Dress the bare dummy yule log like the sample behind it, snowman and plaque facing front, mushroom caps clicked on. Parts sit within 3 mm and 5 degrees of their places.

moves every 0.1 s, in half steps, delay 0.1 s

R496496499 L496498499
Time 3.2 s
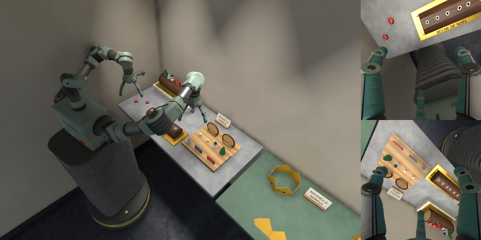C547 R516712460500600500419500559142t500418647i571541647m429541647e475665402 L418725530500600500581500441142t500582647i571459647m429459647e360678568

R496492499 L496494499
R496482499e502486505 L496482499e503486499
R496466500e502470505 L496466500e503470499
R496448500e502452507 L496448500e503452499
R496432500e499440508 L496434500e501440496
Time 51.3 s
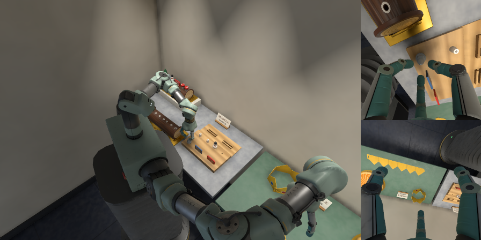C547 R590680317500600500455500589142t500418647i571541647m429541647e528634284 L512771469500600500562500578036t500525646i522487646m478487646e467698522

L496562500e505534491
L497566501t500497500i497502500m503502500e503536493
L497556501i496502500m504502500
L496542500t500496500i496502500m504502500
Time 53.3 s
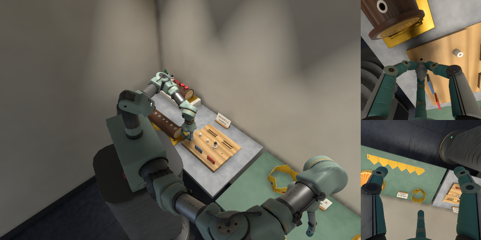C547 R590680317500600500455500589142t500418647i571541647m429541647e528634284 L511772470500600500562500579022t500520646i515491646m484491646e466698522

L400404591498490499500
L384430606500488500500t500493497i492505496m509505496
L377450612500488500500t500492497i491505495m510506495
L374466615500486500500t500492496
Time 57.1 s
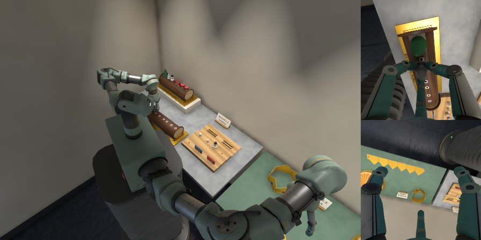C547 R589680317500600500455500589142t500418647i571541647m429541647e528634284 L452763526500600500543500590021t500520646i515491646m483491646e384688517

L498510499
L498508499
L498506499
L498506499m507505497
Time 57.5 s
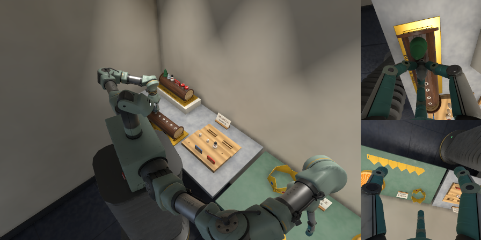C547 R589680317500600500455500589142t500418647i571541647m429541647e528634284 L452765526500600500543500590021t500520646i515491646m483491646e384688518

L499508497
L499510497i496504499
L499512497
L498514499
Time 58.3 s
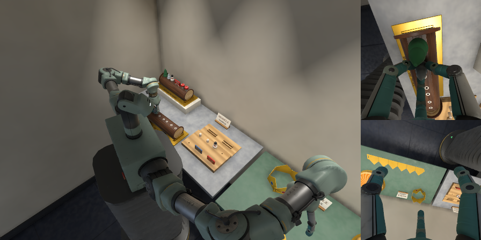C547 R589680317500600500455500589142t500418647i571541647m429541647e528634284 L452769526500600500543500590021t500520646i516492647m484491646e385688518

hold
Li495503497m506505497
L498496499t500497499i498501499m503502499
Lt500501500i501500500m499500500
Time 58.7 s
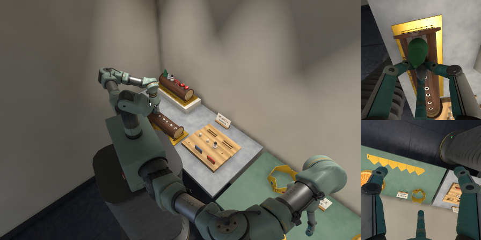C547 R589680317500600500455500589142t500418647i571541647m429541647e528634284 L452769526500600500543500590022t500520646i516491646m484491646e385688518

L498492499t500502500i502499500m499499500
L499476497t500503500i503499500m497499500
L499456497t500504500i504498500m497498500
L501438496i505497500m496498500
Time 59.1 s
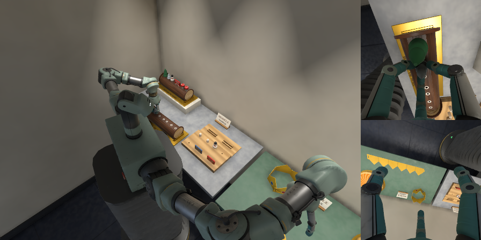C547 R589680317500600500455500589142t500418647i571541647m429541647e528634284 L452767526500600500543500590027t500523646i518490647m482490647e385688518

L507430492t500500501i502498500m499499500
L532438478t500499500
L560452458t500499500
L596466438
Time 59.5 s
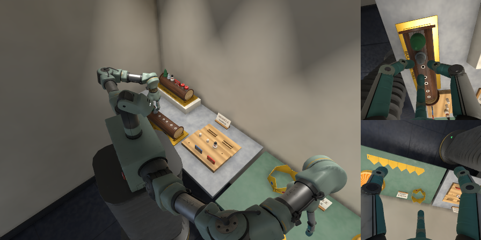C547 R589680317500600500455500589142t500418647i571541647m429541647e528634284 L454758524500600500543500590032t500524646i521488647m480488646e384687518

L621476421
L634484411500502500500m499500500
Re501498503 L638488406e670488547
L638492404e679486535
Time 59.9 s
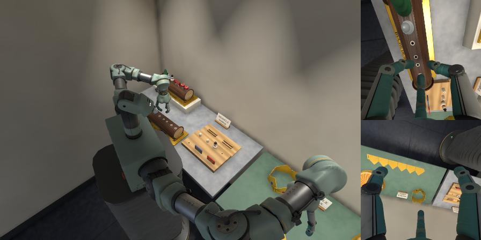C547 R590680317500600500455500589142t500418647i571541647m429541647e528634284 L473754512499600500543500590032t500524646i521488647m479488647e402686526

L638494404500502500500
L638498406
L638502406499502497500
L639504407499502497500
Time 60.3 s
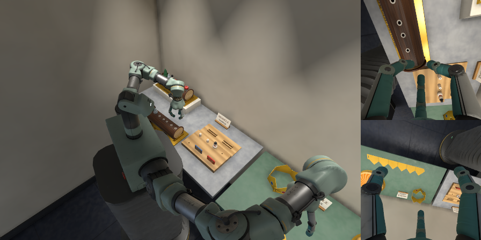C547 R589680317500600500455500589142t500418647i571541647m429541647e528634284 L496754497499600500544500590032t500524646i521488647m479488647e431685530

L640506405
L640508405
L638512406501502498500
L638516406501504498500
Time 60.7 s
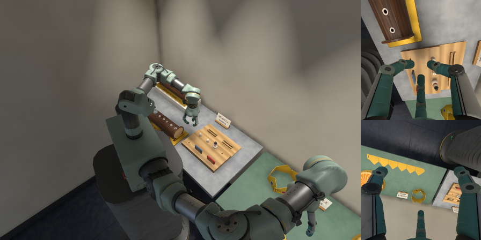C547 R590680317500600500455500589142t500418647i571541647m429541647e528634284 L519755482499600500545500589032t500524646i521488647m479488647e460686525

L635520407
L634526409
L626534415
L606542428
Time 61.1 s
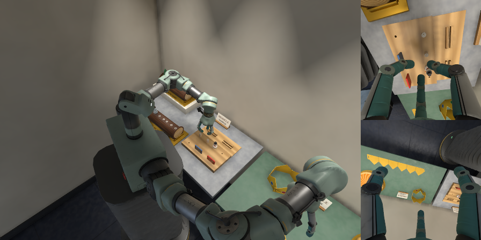C547 R590680317500600500455500589142t500418647i571541647m429541647e528634284 L542759467499600500546500589032t500524646i521488647m479488647e484689512

L580546447499502497500
L546542468
L520532486
L503520497
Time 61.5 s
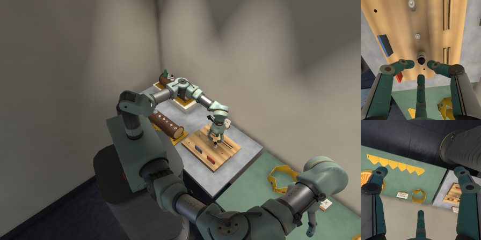C547 R590680317500600500455500589142t500418647i571541647m429541647e528634284 L555766459499600500547500588032t500524646i521488647m479488647e497695500

L497510501
L497504501
hold
hold
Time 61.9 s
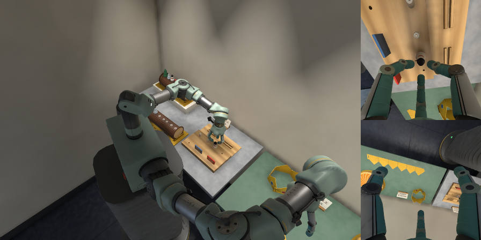C547 R589680317500600500455500589142t500418647i571541647m429541647e528634284 L555768459500600500547500588032t500524646i521488647m479488647e498697499

hold
hold
hold
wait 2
L495498502
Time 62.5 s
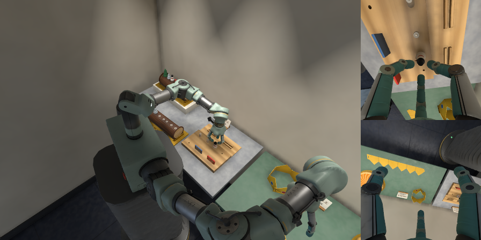C547 R590680317500600500455500589142t500418647i571541647m429541647e528634284 L555768458500600500547500588032t500524646i521488647m479488647e498697499

hold
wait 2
L495518502
L495540502
L495558502
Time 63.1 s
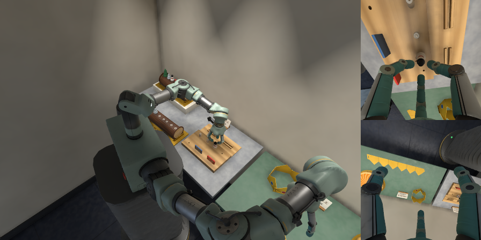C547 R590680317500600500455500589142t500418647i571541647m429541647e528634284 L555769459500600500547500588032t500524646i521488647m479488647e498697499

L496562500t500497500i496502500m504502500
L497552501t500496500
L497538501t500496500i496502500m504502500
L497520501t500496500i496503500m505502500
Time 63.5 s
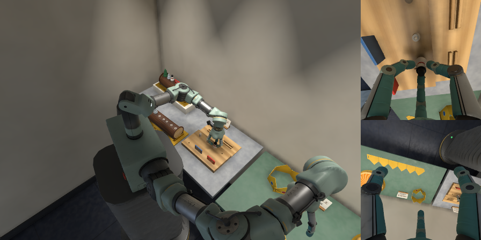C547 R590680317500600500455500589142t500418647i571541647m429541647e528634284 L555779459500600500547500588027t500521646i518489647m481490647e498703498

L496508499t500496500i496503500m504502500
Lt500496500i495503500m505502500
Lt500496500i495502500m505503500
Lt500500501i497501500m500500499
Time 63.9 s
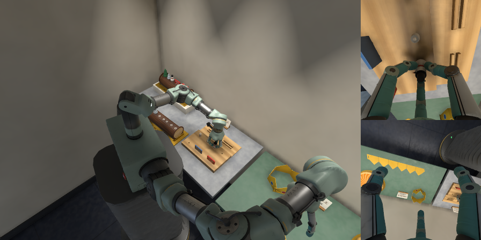C547 R590680317500600500455500589142t500418647i571541647m429541647e528634284 L555781459500600500547500588017t500516646i514492647m486492647e498705498

Lt500497498i495502497m505503497
Lt500493496i491505494m509505494
Li492504495m509505495
L497498501t500495498
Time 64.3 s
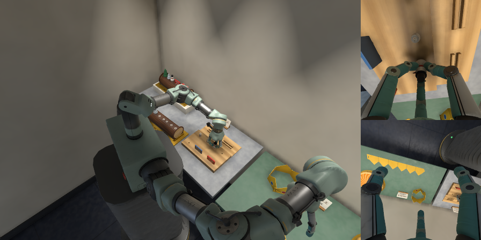C547 R590680317500600500455500589142t500418647i571541647m429541647e528634284 L554782459500600500547500588014t500515646i512493646m487492646e498705498

hold
L497490501m508505496
L497476501
L495454502
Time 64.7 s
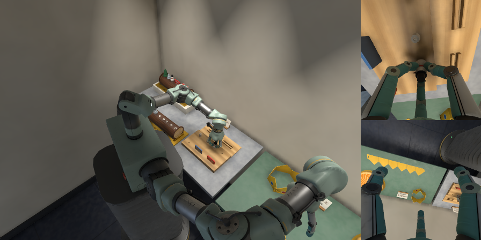C547 R590680317500600500455500589142t500418647i571541647m429541647e528634284 L554781459500600500547500588014t500515646i512493646m487493646e498705498

L492432504
L473416515
L442408536
L408412557
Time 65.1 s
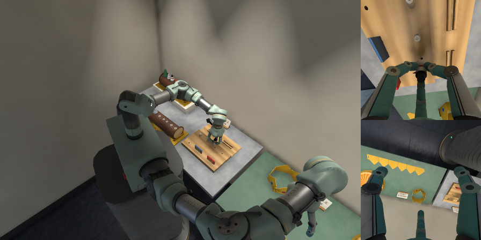C547 R590680317500600500455500589142t500418647i571541647m429541647e528634284 L553771460500600500547500588014t500515646i512493646m487493646e497700500

L381424573499498502500
L365438582t500493497i492505496m509505496
L357450585499496502500t500492496i491505495m511505495
L356460589i489506494m512506494e360464578
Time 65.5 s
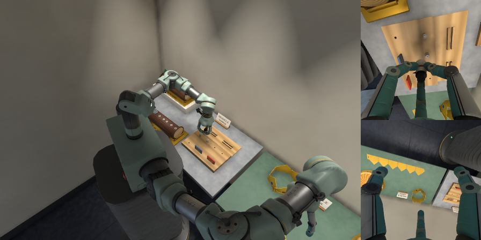C547 R589680317500600500455500589142t500418647i571541647m429541647e528634284 L535759471500600500546500589014t500515646i513493646m487493646e483691514

L354466588t500492496
L354472588
L352476588500498500500
L351480590
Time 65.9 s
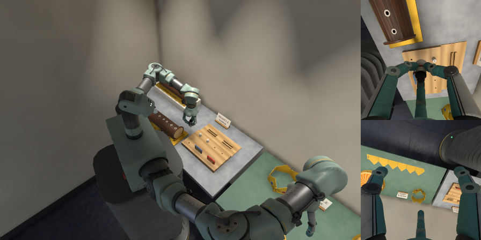C547 R590680317500600500455500589142t500418647i571541647m429541647e528634284 L512754486500600500545500589013t500515646i513493646m487492646e458686526

L351484590502496501500t500495498i493504496m508505496
L351488590
L351492590
L354498588499498502500
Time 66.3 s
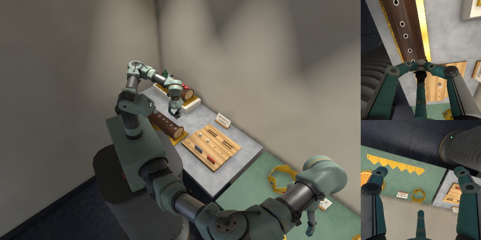C547 R589680317500600500455500589142t500418647i571541647m429541647e528634284 L488752501501600500544499590014t500515646i513493646m487492646e428685530

L357504585499498502500
L374512575
L398520560
L430526540
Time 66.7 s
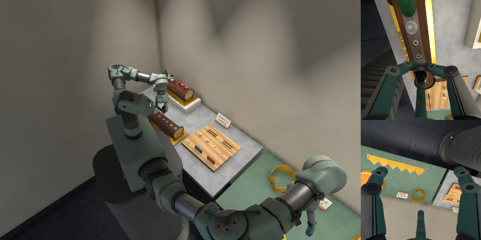C547 R589680317500600500455500589142t500418647i571541647m429541647e528634284 L466753514500600500543500590014t500515646i513493646m487492646e399686525

L462526522
L484522509
hold
L498506499
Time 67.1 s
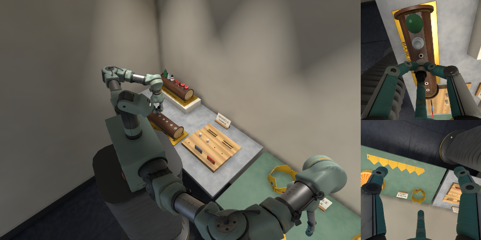C547 R589680317500600500455500589142t500418647i571541647m429541647e528634285 L460757518500600500543500590014t500515646i513493646m487492646e390687521

hold
hold
hold
hold
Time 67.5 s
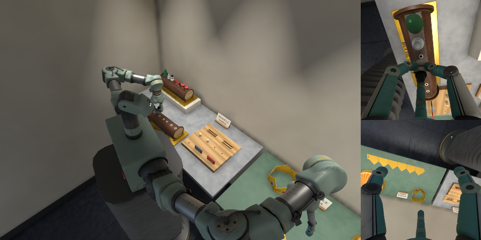C547 R589680317500600500455500589142t500418647i571541647m429541647e528634285 L460758518500600500543500590014t500515646i513493646m487492646e390688521

hold
hold
hold
L498498499
hold
L499500497
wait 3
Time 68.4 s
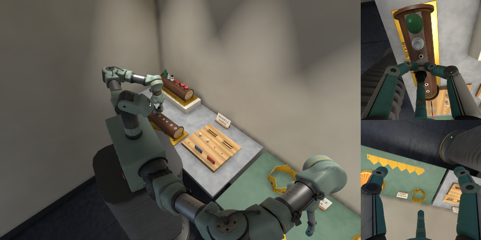C547 R589680317500600500455500589142t500418647i571541647m429541647e528634285 L460758518500600500543500590014t500515646i513493646m487492646e391688521

hold
hold
Lt500494497i493503496m507505496
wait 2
L498500499
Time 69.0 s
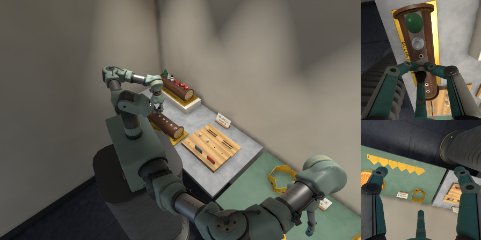C547 R589680317500600500455500589142t500418647i571541647m429541647e528634285 L460758518500600500543500590014t500515646i513493646m487492646e391688521

L497504501500498500500
L495508502
L495510502501498498500
L495512502
L496512500
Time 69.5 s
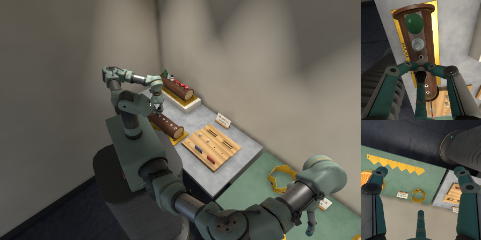C547 R589680317500600500455500589142t500418647i571541647m429541647e528634285 L460760518500600500542500591014t500515646i513493646m487492646e391688521

L496512499
L498512499
L498510499
L498508499
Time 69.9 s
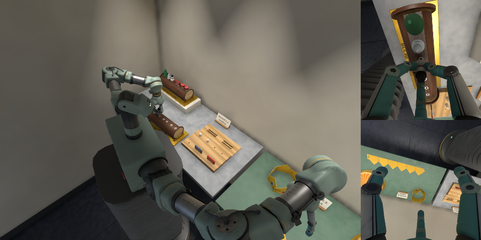C547 R589680317500600500455500589142t500418647i571541647m429541647e528634285 L459762519501600500542500591014t500515646i513493646m487492646e390688521

L498506499
L498506499
L498508499
L498512499
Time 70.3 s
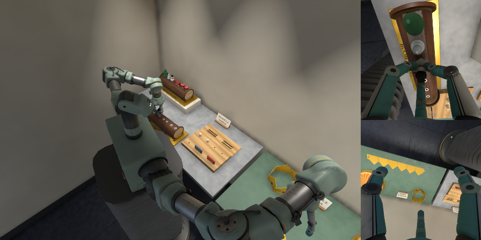C547 R589680317500600500455500589142t500418647i571541647m429541647e528634285 L459764519500600500542500591014t500515646i513493646m487492646e391688521

L499514497
L499514497
L498510499
L498506499
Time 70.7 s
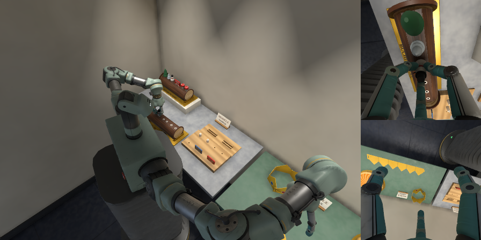C547 R589680317500600500455500589142t500418647i571541647m429541647e528634285 L460766519500600500542500591014t500515646i513493646m487493646e391688521

hold
hold
hold
L498498499500504500500
L498498499500506500500t500496498i495502498m506503497
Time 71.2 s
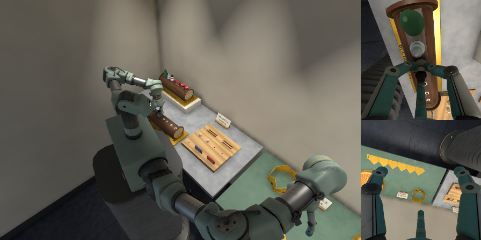C547 R589680317500600500455500589142t500418647i571541647m429541647e528634285 L460767519500600500542500591014t500515646i513493646m487493646e392688522

Lt500499499i498501499m502501499
Lt500501500i501500500m499500500
Lt500502500i502499500m498499500
Lt500503500i503498500m497498500
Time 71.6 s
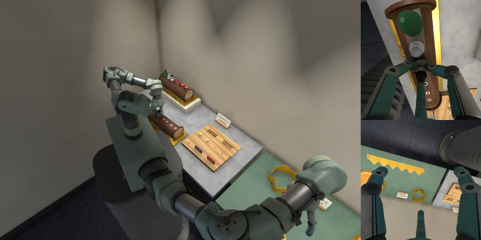C547 R589680317500600500455500589142t500418647i571541647m429541647e528634285 L460767519500600500544500590016t500516646i514493646m486492646e392688522

Lt500504500i504498500m496498500
Lt500506500i505497500m495497500
Li504497500
hold
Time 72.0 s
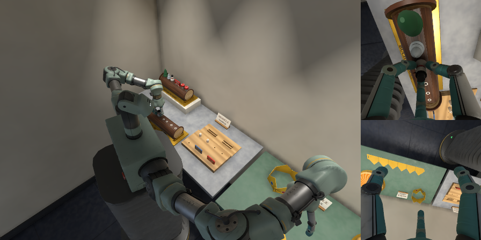C547 R589680317500600500455500589142t500418647i571541647m429541647e528634285 L460767519500600500544500590027t500522646i518490646m481489646e392688522

Lt500501501i502499501
Lt500501501
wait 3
L499494497
L499476497
L499454497
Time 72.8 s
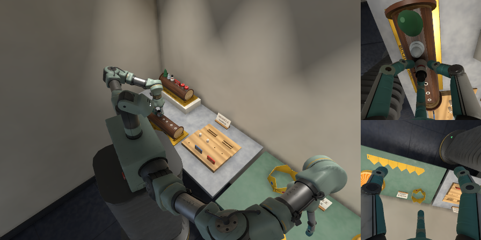C547 R589680317500600500455500589142t500418647i571541647m429541647e528634285 L460767519500600500544500590031t500524647i521488647m480489646e392688522

L501434498
L507424494500502500500t500497500i497501500m502501500
L535432481500510500500t500496499i495503498m504502499
L571448465500518500500t500498500i498501500m502501501
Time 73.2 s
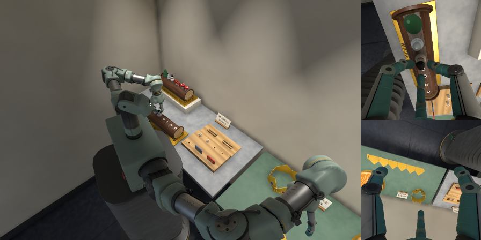C547 R589680317500600500455500589142t500418647i571541647m429541647e528634285 L460757518501600500545499589029t500522647i519489647m481489646e390687521

Re504500501 L609468447499528502500e627482548
L635484435499536502500
L649498427500542500500
L652508424500544500500
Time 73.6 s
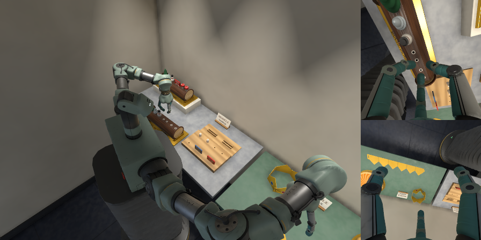C547 R589680317500600500455500589142t500418647i571541647m429541647e528634285 L478752510500600500558500581026t500521647i518490647m482490647e406685527

L651518422500546500500
L651524422500546500500
L648532423499546497500
L648542425499546497500
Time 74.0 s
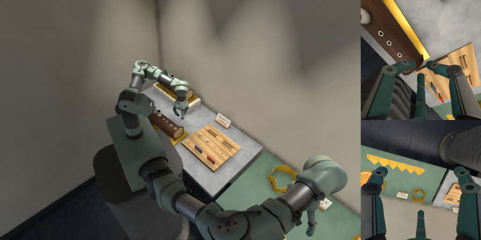C547 R590680317500600500455500589142t500418647i571541647m429541647e528634284 L502755498499600500577501564026t500521647i518489647m482490647e437684530

L642556429499544497500
L631568436501542498500
L602576449501536498500
L571576465501528498500
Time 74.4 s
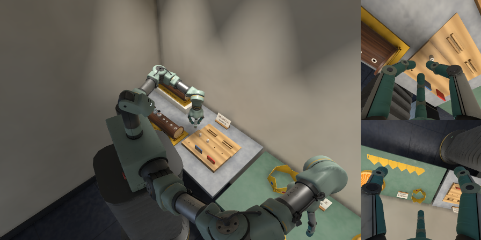C547 R590680317500600500455500589142t500418647i571541647m429541647e528634284 L525764487499600500590501543026t500521647i518490647m482490647e464689524

L535562481
L511544493
L500524500
L497512501
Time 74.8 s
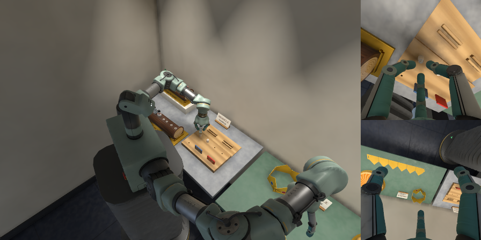C547 R590680317500600500455500589142t500418647i571541647m429541647e528634284 L532774483499600500594501535026t500521647i518490647m482490647e474695518

hold
L498502499
hold
hold
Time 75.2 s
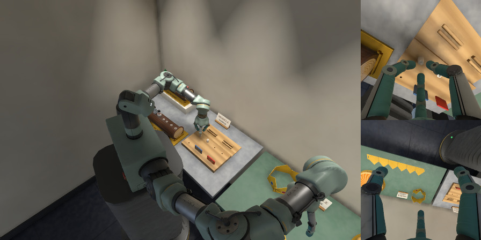C547 R590680317500600500455500589142t500418647i571541647m429541647e528634284 L532776483500600500594500535026t500521647i518490647m482490647e474696518

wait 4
L497498503
hold
hold
hold
L495512502500498500500
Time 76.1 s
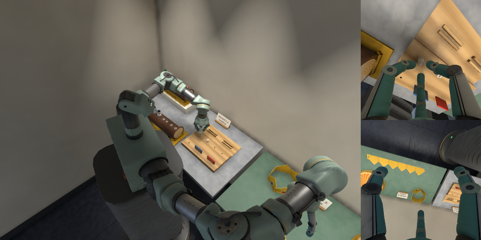C547 R590680317500600500455500589142t500418647i571541647m429541647e528634284 L532776484500600500594500535026t500521647i518490647m482490647e474696518

L495526502500496500500
L495538502500494500500
L497540501t500495500i496502500m505503500
L497534501i495503500m506503500
